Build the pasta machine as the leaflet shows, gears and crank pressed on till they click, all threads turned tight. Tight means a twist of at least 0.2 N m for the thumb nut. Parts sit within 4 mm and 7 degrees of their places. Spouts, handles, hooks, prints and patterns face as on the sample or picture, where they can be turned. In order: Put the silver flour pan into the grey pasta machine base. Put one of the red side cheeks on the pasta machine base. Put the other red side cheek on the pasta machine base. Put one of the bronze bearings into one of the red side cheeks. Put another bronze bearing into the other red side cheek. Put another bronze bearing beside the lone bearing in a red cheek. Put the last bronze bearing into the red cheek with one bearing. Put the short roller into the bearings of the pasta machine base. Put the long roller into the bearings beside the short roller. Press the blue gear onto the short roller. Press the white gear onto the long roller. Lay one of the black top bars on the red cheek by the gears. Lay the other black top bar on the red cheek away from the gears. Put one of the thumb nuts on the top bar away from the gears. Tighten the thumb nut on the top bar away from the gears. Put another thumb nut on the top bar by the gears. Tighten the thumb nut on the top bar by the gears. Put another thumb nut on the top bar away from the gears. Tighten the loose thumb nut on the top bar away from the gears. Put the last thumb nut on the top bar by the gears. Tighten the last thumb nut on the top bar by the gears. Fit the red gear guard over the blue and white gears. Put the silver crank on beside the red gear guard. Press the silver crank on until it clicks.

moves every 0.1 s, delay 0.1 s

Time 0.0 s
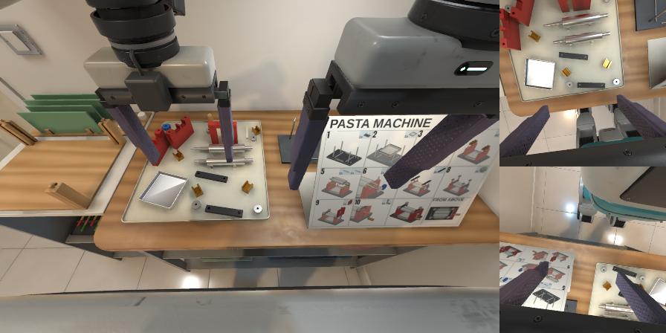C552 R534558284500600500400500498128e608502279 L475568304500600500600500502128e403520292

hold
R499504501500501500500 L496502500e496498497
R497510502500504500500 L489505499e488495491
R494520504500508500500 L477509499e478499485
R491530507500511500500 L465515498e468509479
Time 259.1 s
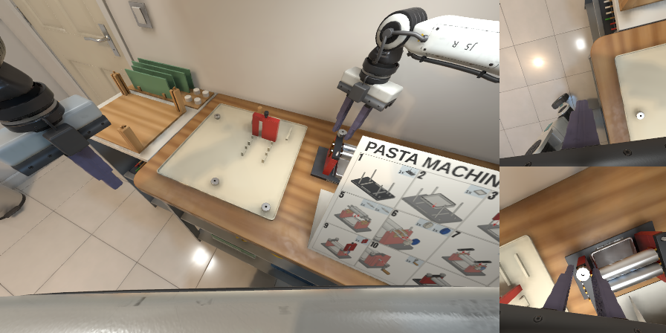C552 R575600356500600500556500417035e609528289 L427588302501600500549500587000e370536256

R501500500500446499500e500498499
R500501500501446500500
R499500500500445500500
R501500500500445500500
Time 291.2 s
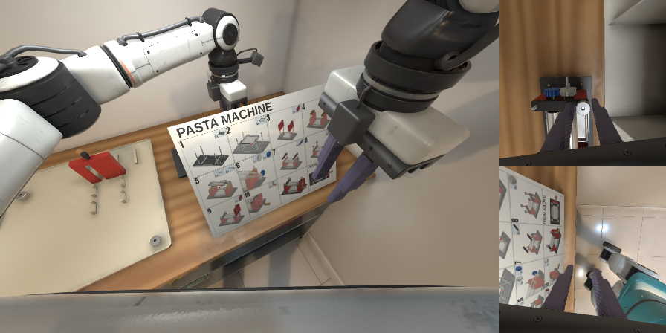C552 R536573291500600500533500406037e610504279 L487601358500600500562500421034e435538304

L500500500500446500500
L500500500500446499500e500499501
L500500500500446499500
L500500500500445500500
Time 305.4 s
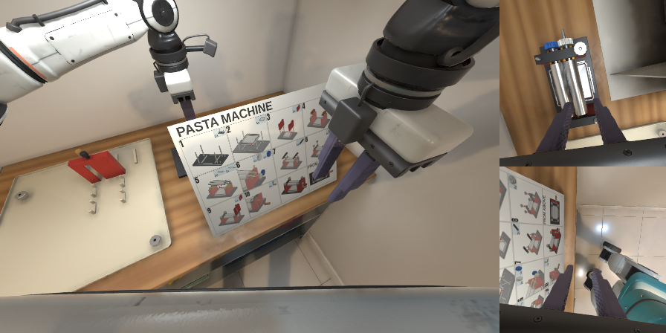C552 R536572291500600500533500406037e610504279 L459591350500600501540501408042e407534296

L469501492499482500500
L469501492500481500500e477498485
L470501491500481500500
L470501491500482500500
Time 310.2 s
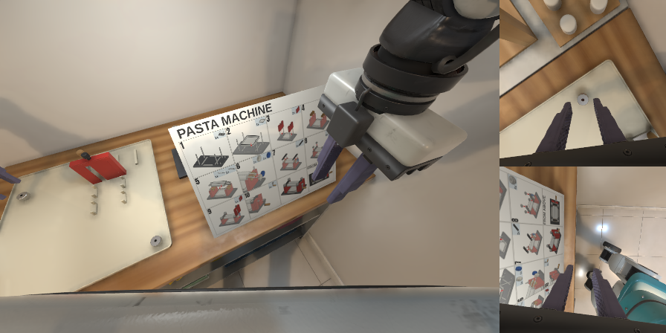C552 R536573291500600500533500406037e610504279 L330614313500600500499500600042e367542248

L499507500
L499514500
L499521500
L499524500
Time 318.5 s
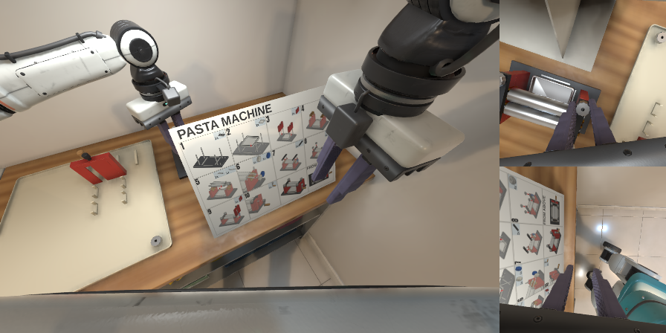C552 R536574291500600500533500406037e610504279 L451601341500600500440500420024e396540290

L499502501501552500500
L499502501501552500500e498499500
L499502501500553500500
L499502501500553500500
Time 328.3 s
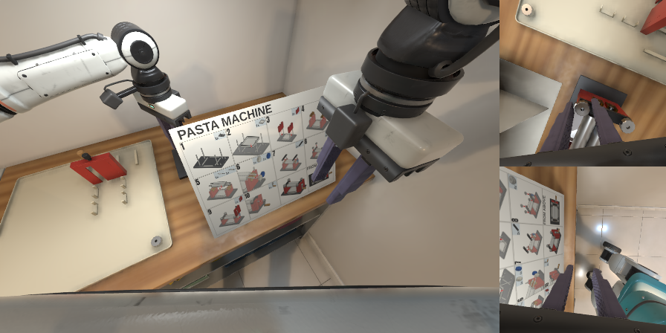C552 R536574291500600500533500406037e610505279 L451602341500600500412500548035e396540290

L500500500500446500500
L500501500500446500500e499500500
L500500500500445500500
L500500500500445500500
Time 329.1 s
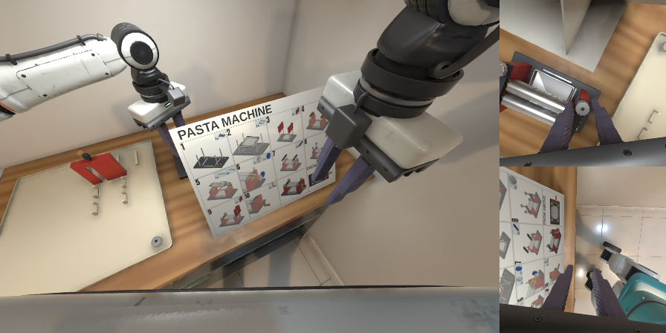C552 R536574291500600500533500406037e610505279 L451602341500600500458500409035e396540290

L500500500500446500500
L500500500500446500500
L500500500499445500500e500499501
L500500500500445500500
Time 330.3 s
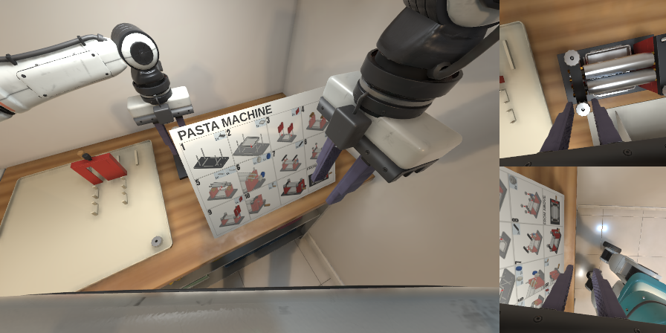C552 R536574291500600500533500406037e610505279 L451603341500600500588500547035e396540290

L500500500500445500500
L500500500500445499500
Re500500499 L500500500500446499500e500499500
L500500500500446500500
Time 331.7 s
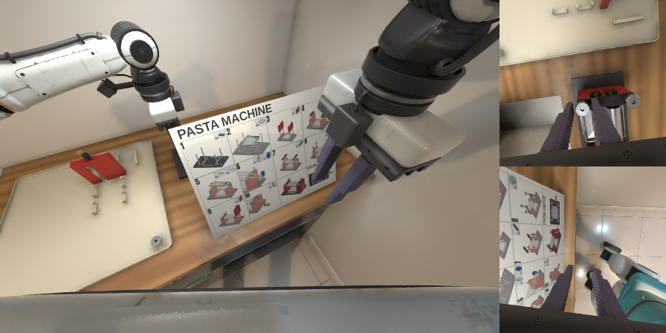C552 R536574291500600500533500406037e610504279 L451602341500600500457500590033e396539290

hold
L500500500500513500500
L500500500500534500500e500499500
Re500503502 L500500500500549500500
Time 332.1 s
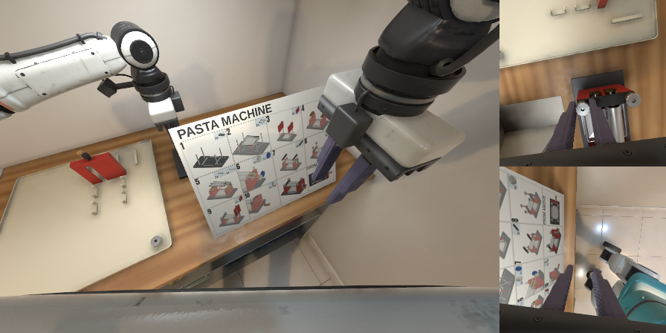C552 R536574291500600500533500406037e610504279 L451602341500600500464500593025e396539290

L500500500500554500500
L500500500500554500500e501498500
L500500500500554500500
L500500500500555500500
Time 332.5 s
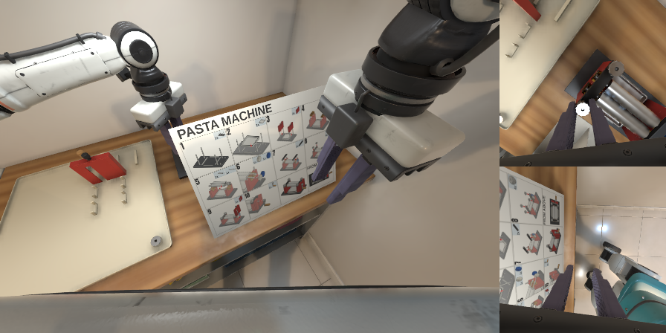C552 R536574291500600500533500406037e610505279 L451602341500600500530500595025e396539290

L500500500500555500500
L500500500500554500500e500499500
L500500500500554500500
L500500500500555500500
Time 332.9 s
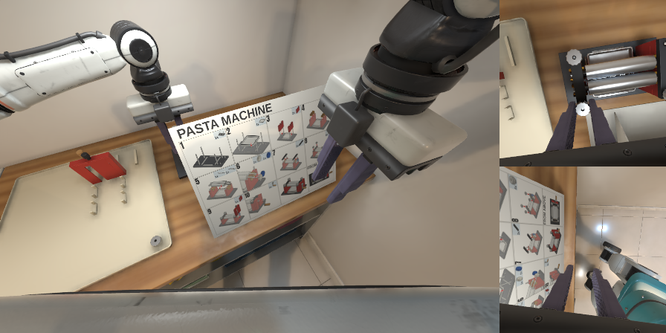C552 R536573291500600500533500406037e610504279 L451602341500600500595500533025e396539290

L500500499500555500500
Re500500499 L500500499500554500500e499498499
L499500500500554500500
L499500500500555500500
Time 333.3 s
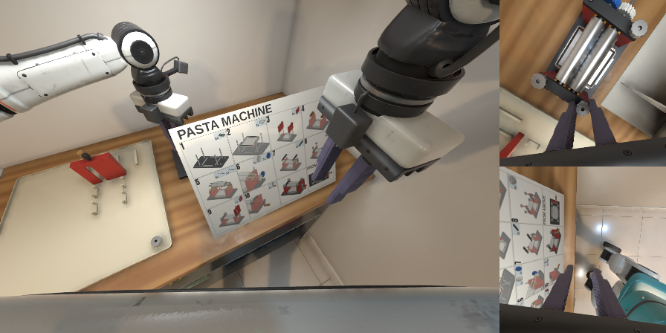C552 R536574291500600500533500406037e610505279 L451602341500600500592500462025e396539290

L499500500500555500500
L499500500500554500500e499499500
L499500500500554500500
L499500500500554500500
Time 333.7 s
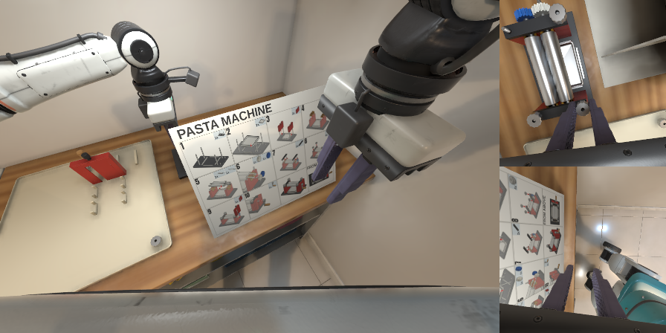C552 R536573291500600500533500406037e610504279 L451602341500600500534500406025e396539290

L499500500500554500500e499499500
L499499500500555500500
L499499500501555500500
L499499500501554500500
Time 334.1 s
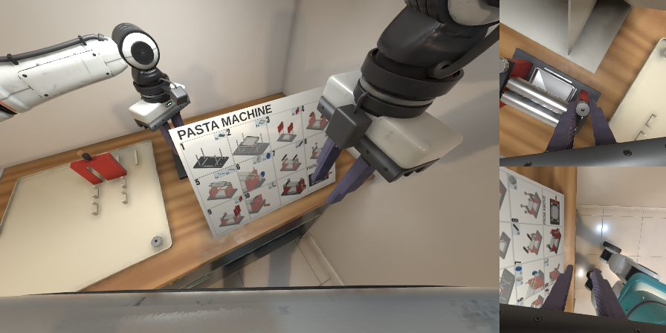C552 R536574291500600500533500406037e610504279 L451602341500600500445500417025e396540290

L499499500500554500500e499498500
L499499500500554500500
L499499501500555500500
L499499501501555500500e499499500
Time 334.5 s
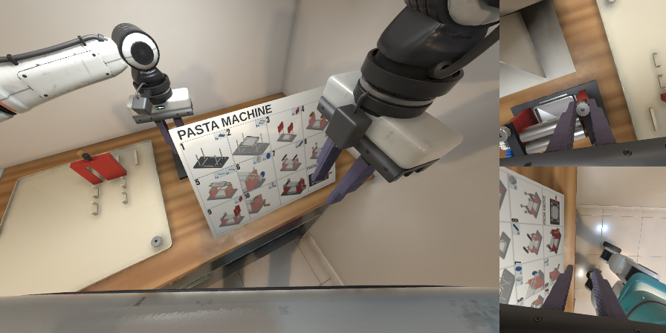C552 R536574291500600500533500406037e610504279 L451602341500600500401500484025e396540290

L500499501501554500500
L500499500500542500500
L500499500500520500500
L500499500500505500500
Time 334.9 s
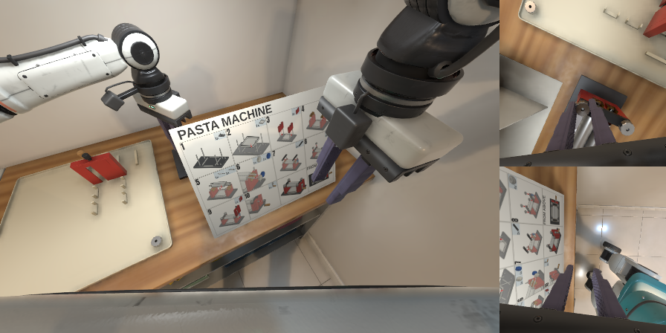C552 R536574291500600500533500406037e610504279 L451602341500600500414500551025e396540290

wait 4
L500498500
hold
hold
L500498500500500500510
hold
hold
hold
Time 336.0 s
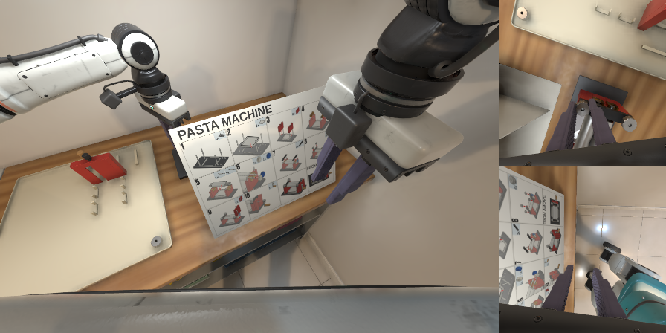C552 R536574291500600500533500406037e610504279 L451602341500600500420500560025e396540290

hold
hold
L500501500500488500500
L500501500500465500500e499498500
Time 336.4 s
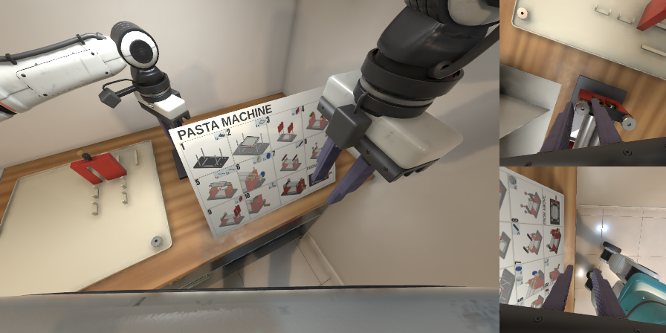C552 R536574291500600500533500406037e610504279 L451602341500600500420500560035e396540290

L500500500500450500500
L500500500500446500500
L500501500500445500500e499500500
L500500500500445500500
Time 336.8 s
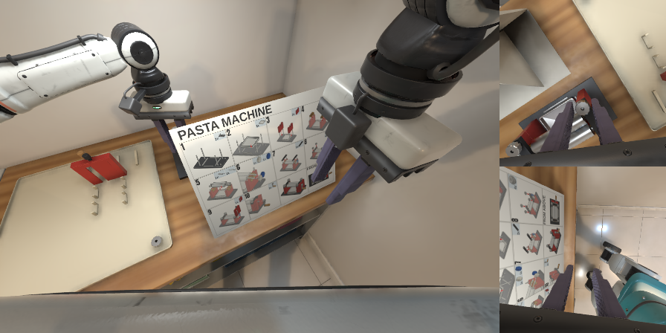C552 R536574291500600500533500406037e610505279 L451602341500600500401500488035e396540290

L500499500500445500500
Re500500499 L500500500500445500500e500498500
L500500500500445500500
L500500500500445500500
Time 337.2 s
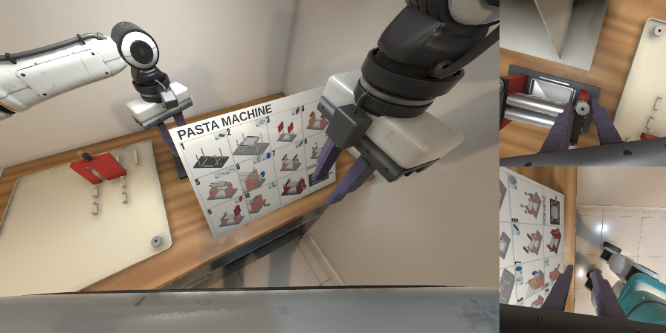C552 R536574291500600500533500406037e610504279 L451602341500600500443500418035e396539290

L500501499500445500500
Re500501500 L500500500500445500500e500498500
L500499500500445500500
L500500500500445499500
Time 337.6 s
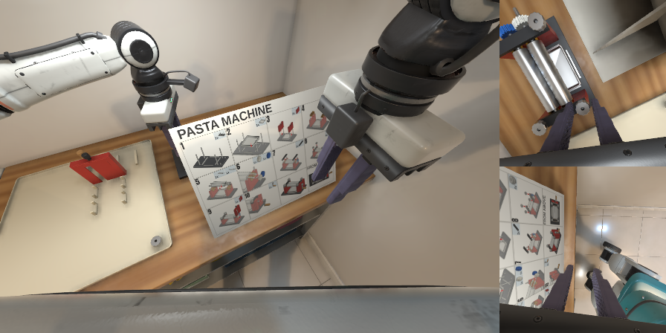C552 R536574291500600500533500406037e610504279 L451601341500600501523501403035e396539290

L500501500500445499500
L500500500499445500500e500498499
L500499500499445500500
L500500500500445500500
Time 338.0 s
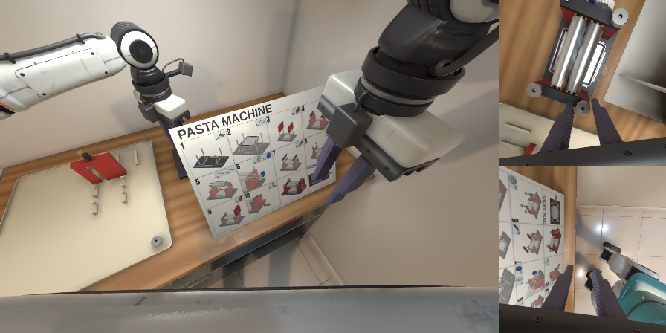C552 R536574291500600500533500406037e610504279 L451602341500600500582500443035e396539290

Re500500499 L500501500500445500500e500499500
L500500500500445500500
L500499500500445500500
L500500500500445500500
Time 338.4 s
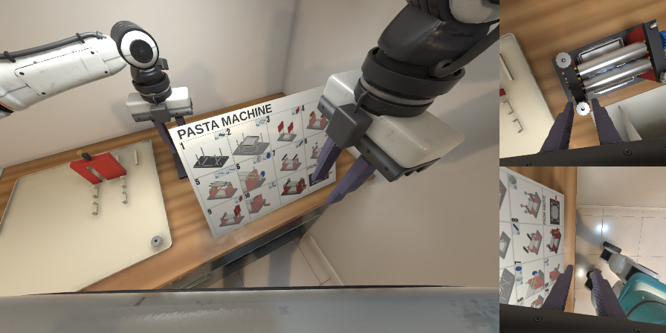C552 R536574291500600500533500406037e610504279 L451602341500600500595500533035e396539290

L500501500500458500500e500498499
L500500500500480500500
hold
hold
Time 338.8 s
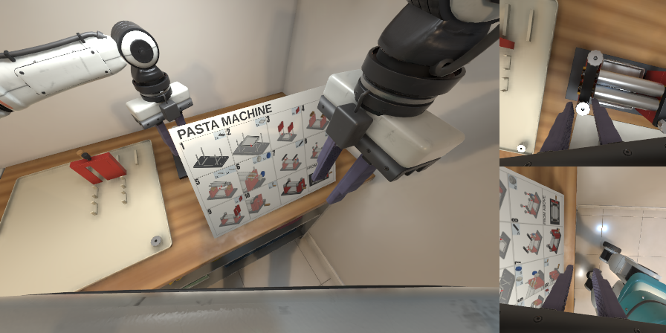C552 R536574291500600500533500406037e610504279 L451602341500600500568500573035e396538290

hold
hold
hold
L500501500
hold
hold
hold
L500500500500500500466
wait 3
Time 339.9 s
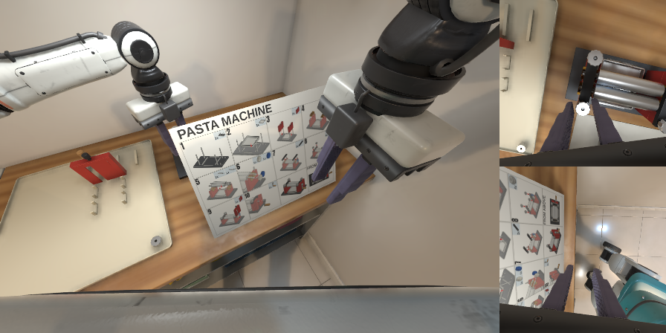C552 R536574291500600500533500406037e610504279 L451602341500600500568500573035e396538290

hold
hold
L500500500500512500500
L500500500500533500500
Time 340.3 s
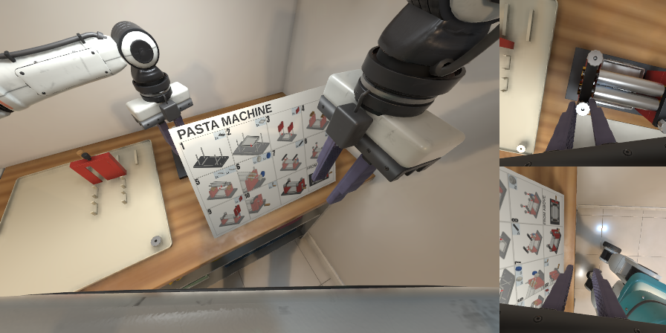C552 R536574291500600500533500406037e610504279 L451602341500600500568500573025e396538290

L500500500500548500500
L500500500500552500500
L500500500500552500500e499497498
L500500499500553500500
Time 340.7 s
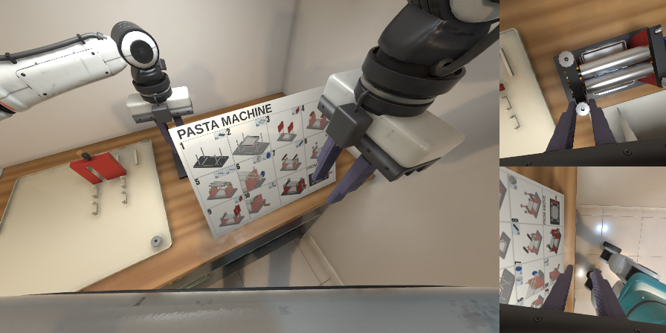C552 R536574291500600500533500406037e610504279 L451602341500600500598500519025e396539290

L500500499500553500500
L499500499500553500500
L499500500500553500500
L499500500500553500500e500499500
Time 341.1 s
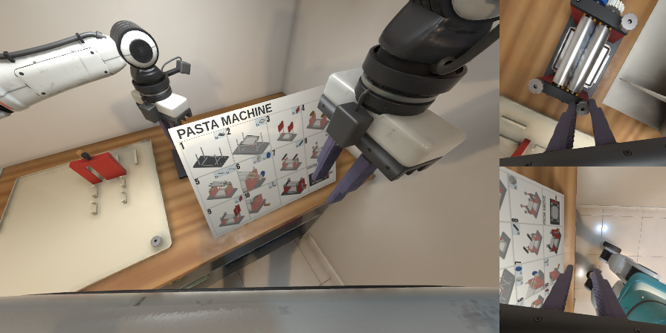C552 R536573291500600500533500406037e610504279 L451602341500600500582500443025e396539290

Re500502502 L499500500500552500500
L499500500500553500500
L499500500500542501500
L500500500500521500500
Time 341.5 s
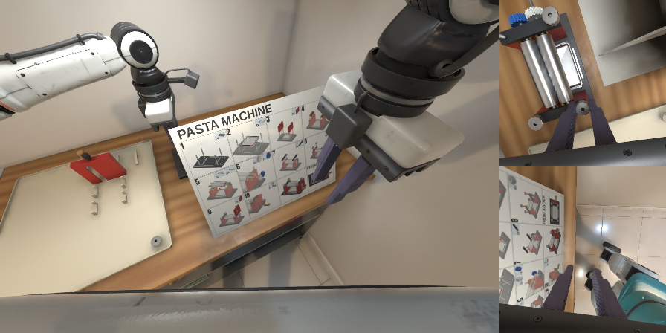C552 R536574291500600500533500406037e610505279 L451602341500600500527500404025e396539290

hold
L500500500500502500500
hold
hold
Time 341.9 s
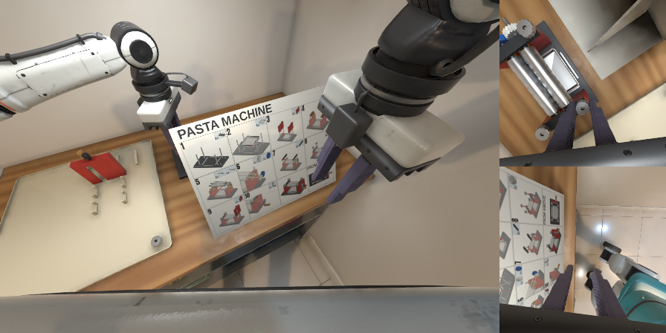C552 R536574291500600500533500406037e610505279 L451602341500600500499500400025e396540290

L500500500500512500500
L501500500500522500500e500498501
L501500500500516500500
L500500500
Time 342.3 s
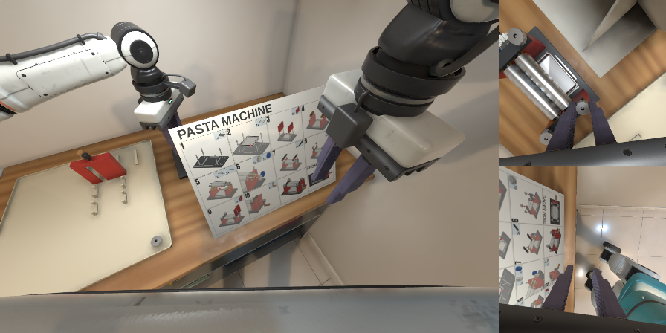C552 R536574291500600500533500406037e610505279 L451602341500600500483500402025e396539290

hold
hold
L500500500500501500512
hold
hold
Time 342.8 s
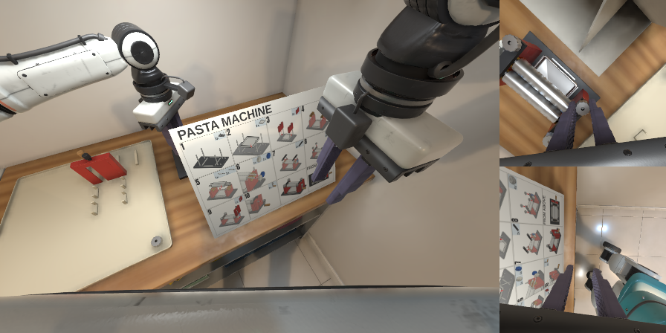C552 R536574291500600500533500406037e610505279 L451602341500600500479500402024e396539290

hold
hold
hold
L500493500
L499485498
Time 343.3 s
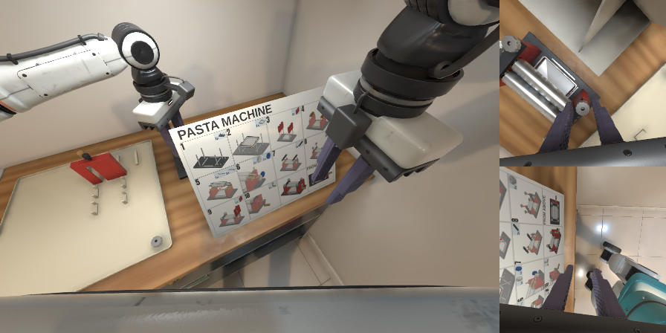C552 R536574291500600500533500406037e610505279 L451602341500600500478500402036e396539290

L498481487499503498500
L496484474498506496496
L494495463497508494500
L493507455496509493500e472505473
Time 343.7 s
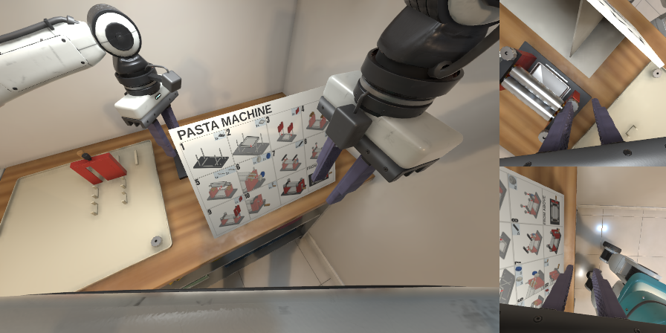C552 R536574291500600500533500406037e610505279 L449595333504600498472500404036e392537287

L493513452496510492500
L493513451496511492500
L492513451496511492500
L492514451495510493500
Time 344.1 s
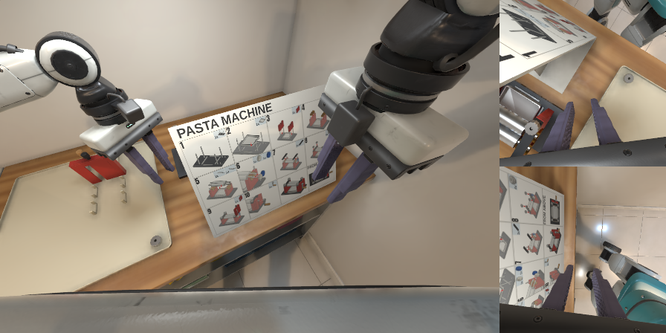C552 R536573291500600500533500406037e610504279 L447598315513599493459499409032e379540273

L492513451495510493500
L493513451495511492500
L493515454496510493500
L493517460497508494500
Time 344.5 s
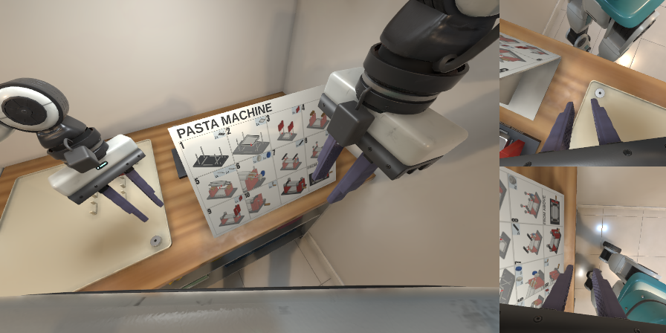C552 R536573291500600500533500406037e610504279 L443605291524596483443500418032e370543257

L496517475497505496500
L499515490
L500509499499501500500
hold
